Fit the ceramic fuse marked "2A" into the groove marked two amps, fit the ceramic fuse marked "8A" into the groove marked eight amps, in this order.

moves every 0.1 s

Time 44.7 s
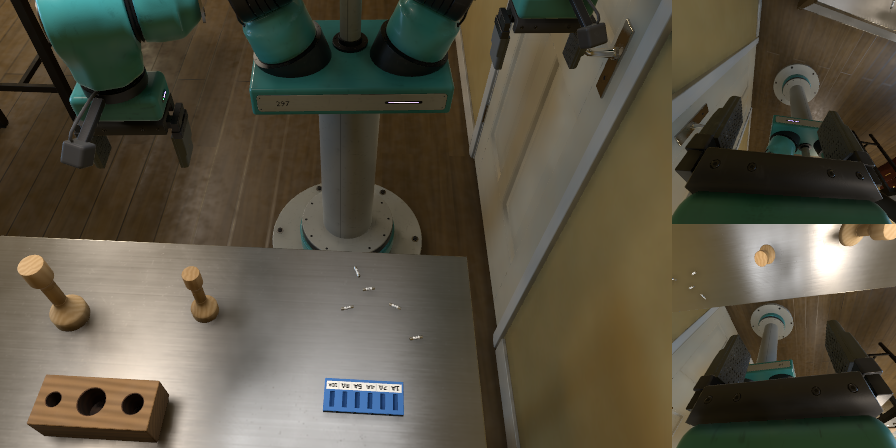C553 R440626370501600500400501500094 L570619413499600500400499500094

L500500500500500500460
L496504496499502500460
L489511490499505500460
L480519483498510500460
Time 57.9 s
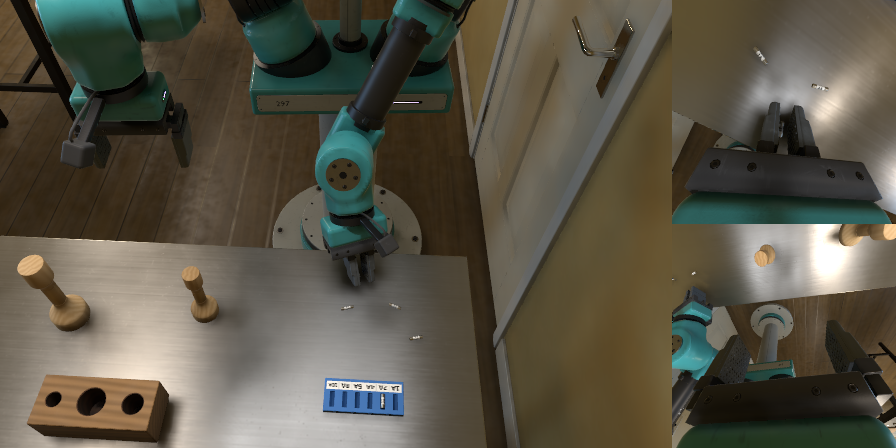C553 R440626370501600500400501500094 L510690366514589457405500469014

hold
L499501500
L500501500500500500497
hold
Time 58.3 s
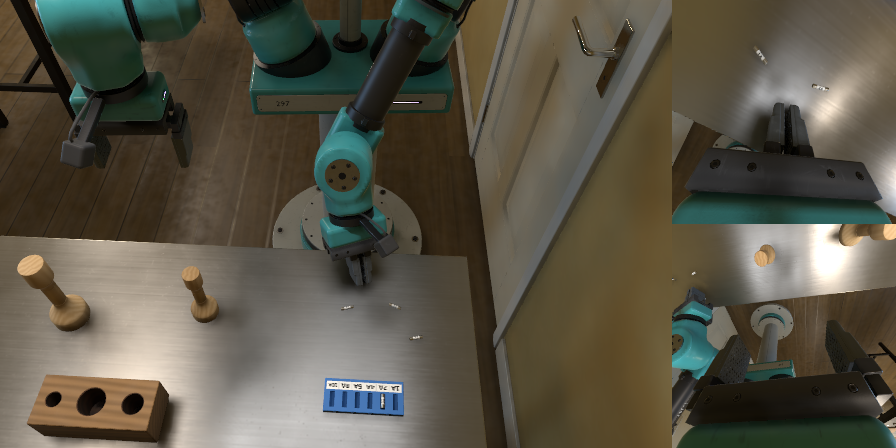C553 R440626370501600500400501500094 L510691366514589457405500469005

L500500500500500500497
hold
hold
L500500500500500500506
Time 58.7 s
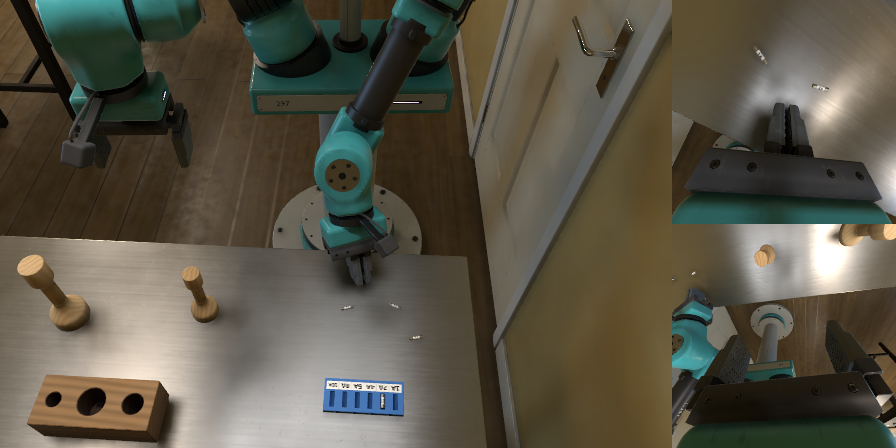C553 R440626370501600500400501500094 L510691366514589457405500469004

hold
hold
hold
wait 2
L500489497500501500500
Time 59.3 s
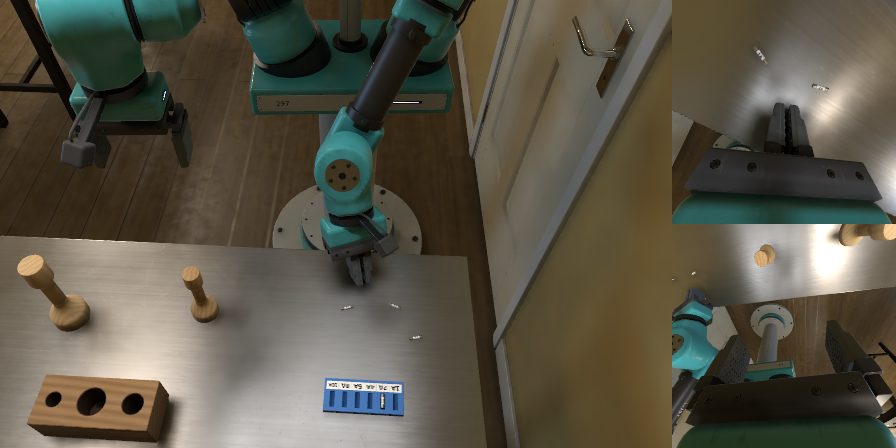C553 R440626370501600500400501500094 L510690366514589457405500469005

L499478492500502500500
L497477476500505500500
L495482458500508500500
L494490450500510500500
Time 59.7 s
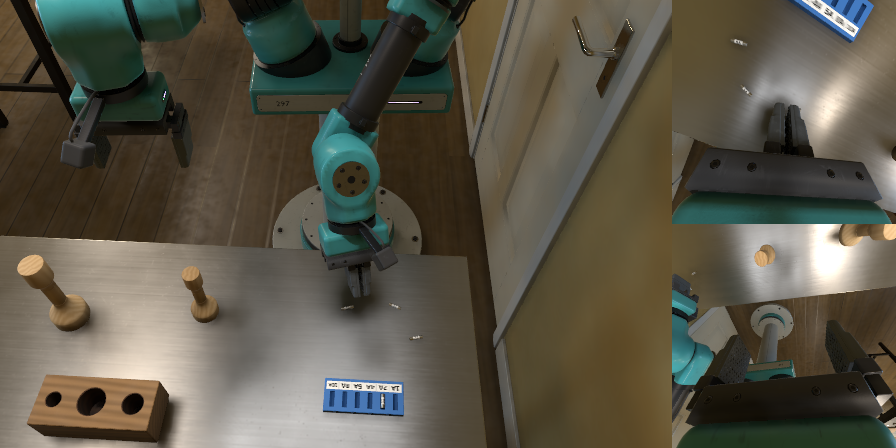C553 R440626370501600500400501500094 L508681353509589456402500478005

L493496448499511499500
L493499447499512499500
L492500447500512500500
L493501451500510500500
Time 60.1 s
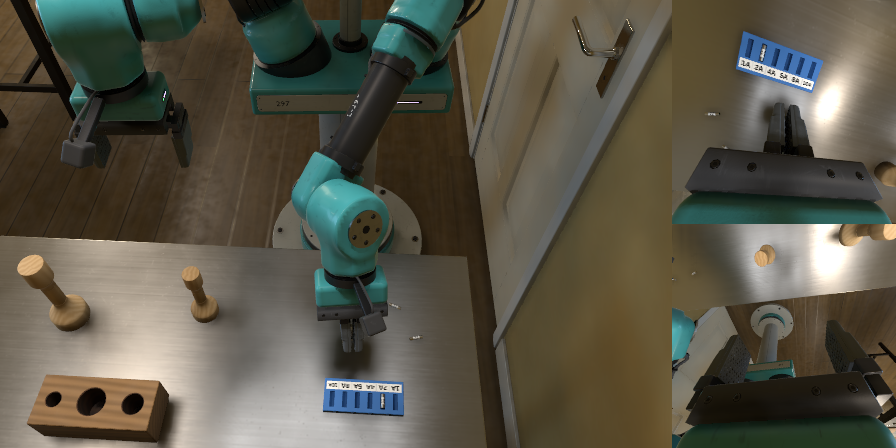C553 R440626370501600500400501500094 L505681330502590456400500495005

L495502455499509500500
L496503461499507499500
L496506467499505499500
L496508474499503500500
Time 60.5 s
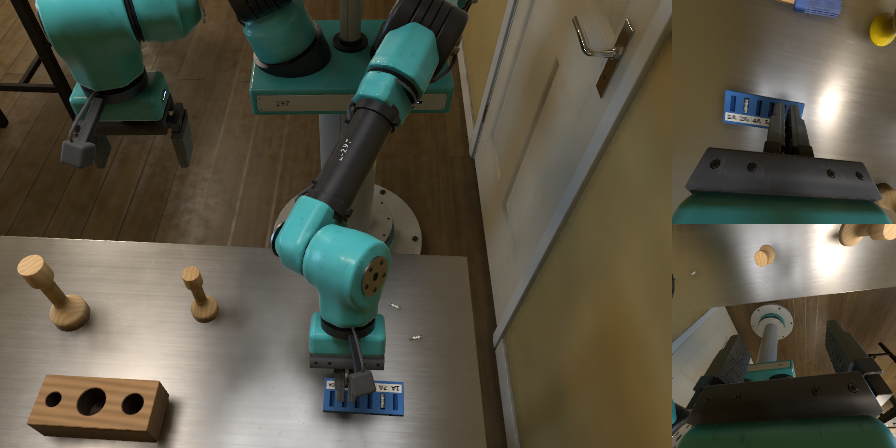C553 R440626370501600500400501500094 L503683314498589455400500505005

L499509484
L499508493500501500500
L500505498
hold
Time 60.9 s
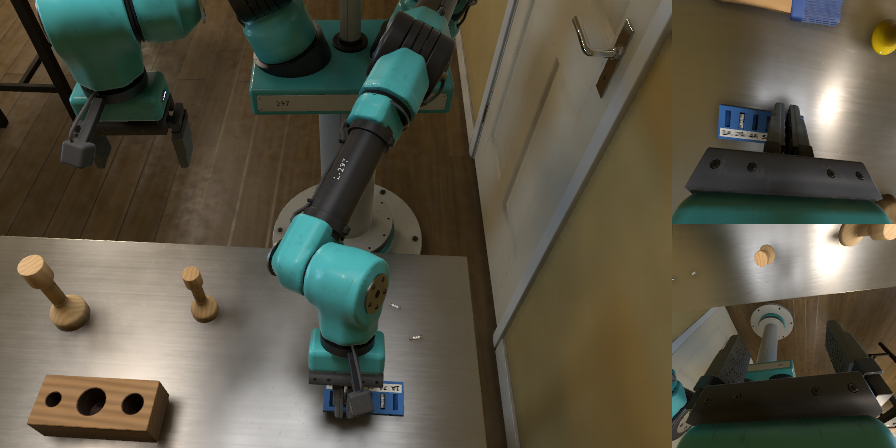C553 R440626370501600500400501500094 L502685312497589455400500507005

hold
hold
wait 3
L499505501500499500500
L499509501
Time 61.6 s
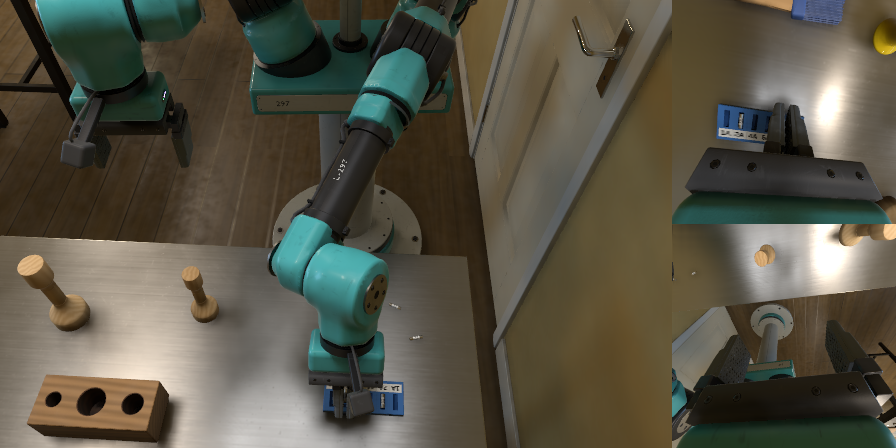C553 R440626370501600500400501500094 L502687312497589455400500506005

L499508501
L500504500
hold
hold
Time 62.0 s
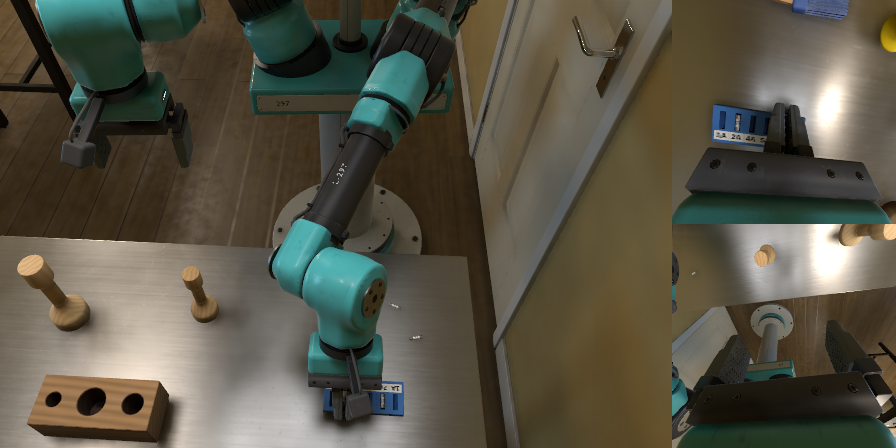C553 R440626370501600500400501500094 L502688312497589455400500506005

L500500500
hold
L500500500500500500510
L500500500500500500505
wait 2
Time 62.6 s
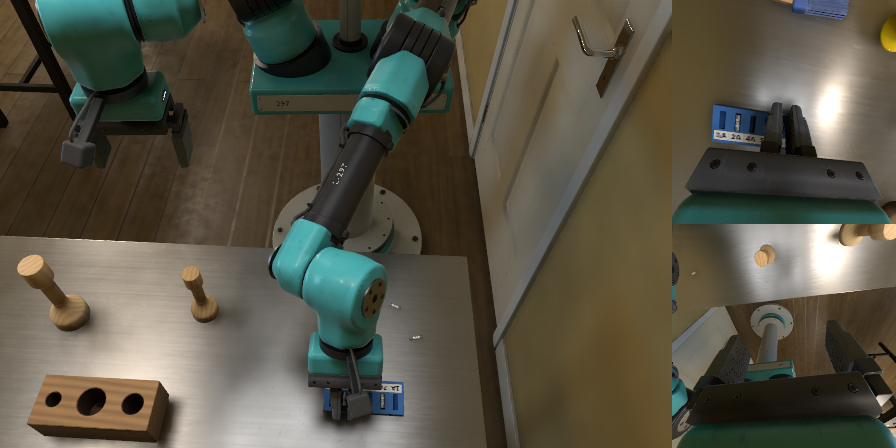C553 R440626370501600500400501500094 L502688312497589455400500506009

hold
hold
L500489500
L500477500
L500463500
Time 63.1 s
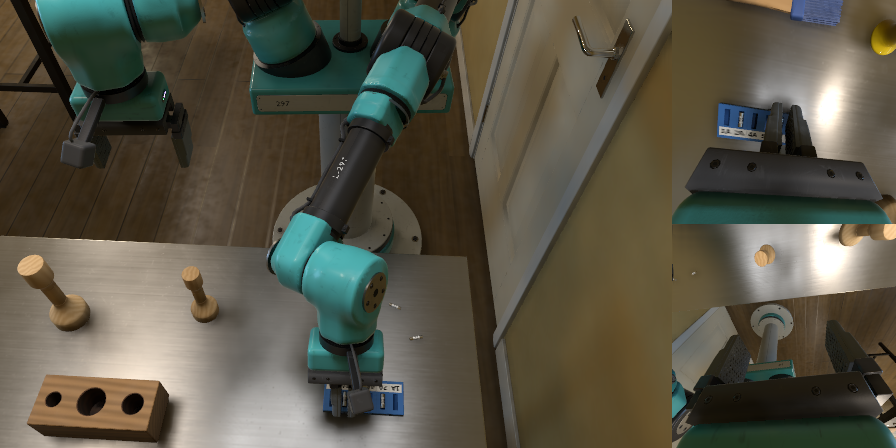C553 R440626370501600500400501500094 L502683312497589455400500506009

L500455500500500500540
L500450501500500500540
L502452504500499500540
L505459511500500500540
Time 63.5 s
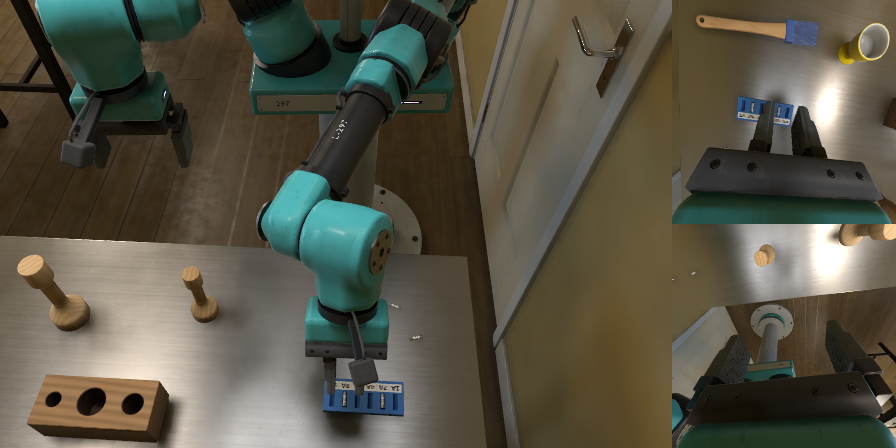C553 R440626370501600500400501500094 L502663313497589455400500505028

L507465518500500500540
L510475523500500500533
L512488527
L514496530
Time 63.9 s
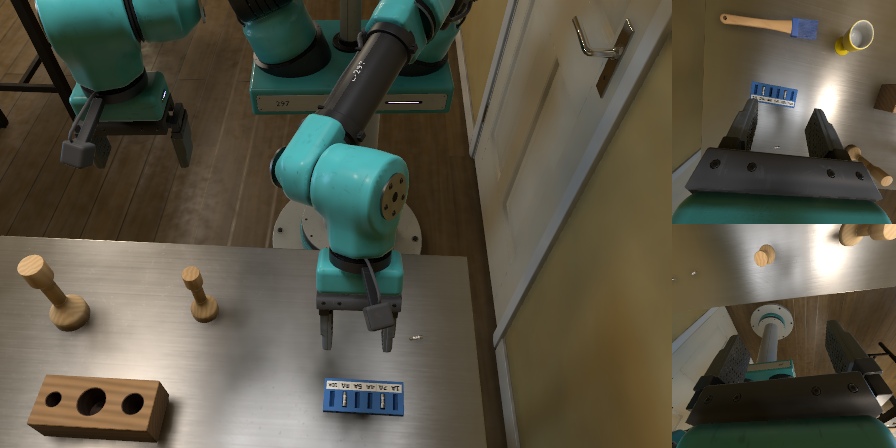C553 R440626370501600500400501500094 L507652322497589454400500505064

L513501530
L512506528
L508509520
L504510510
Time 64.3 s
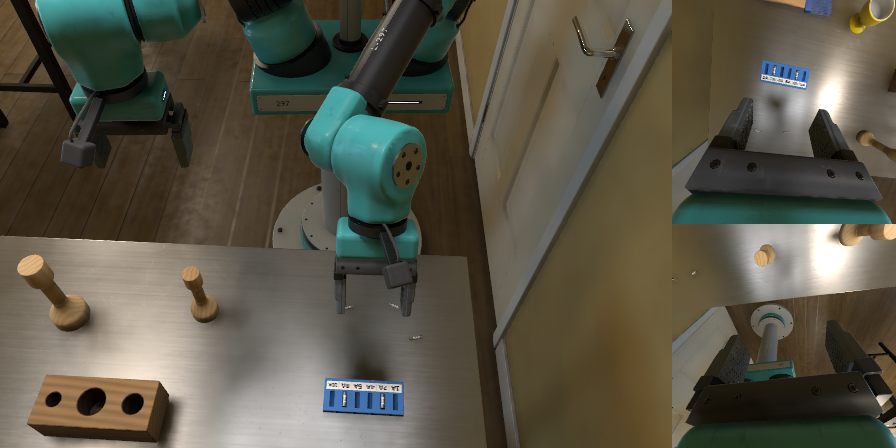C553 R440626370501600500400501500094 L512654334497589454400500505070

L501508503
hold
hold
hold
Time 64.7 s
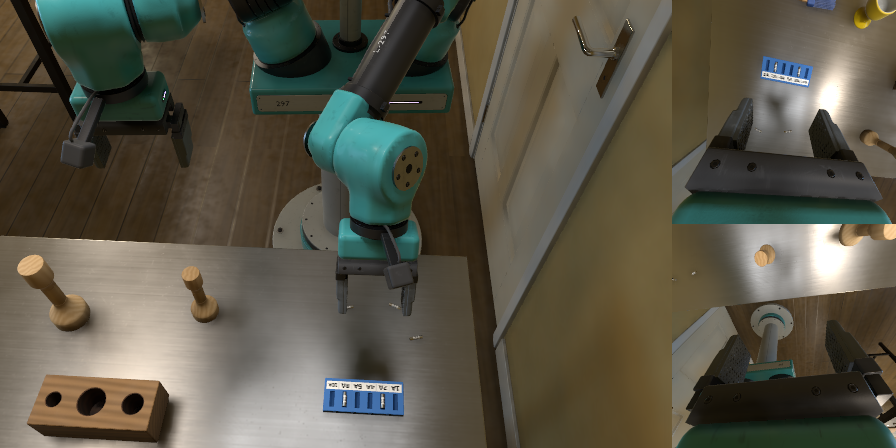C553 R440626370501600500400501500094 L512656334497589454400500505070

hold
hold
hold
hold
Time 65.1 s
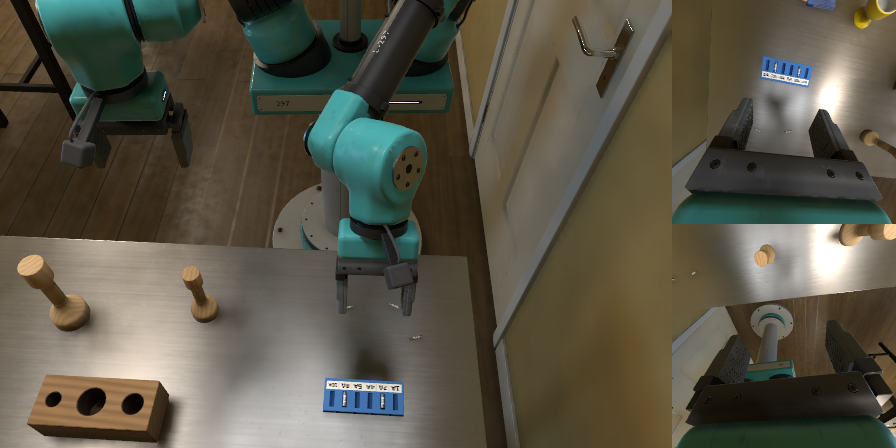C553 R440626370501600500400501500094 L512656334497589455400500505070

hold
hold
hold
hold
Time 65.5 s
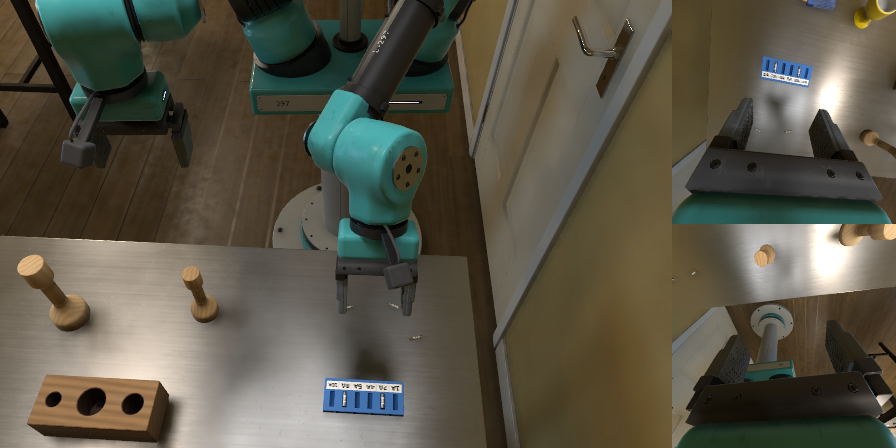C553 R440626370501600500400501500094 L512656334497589455400500505070

done
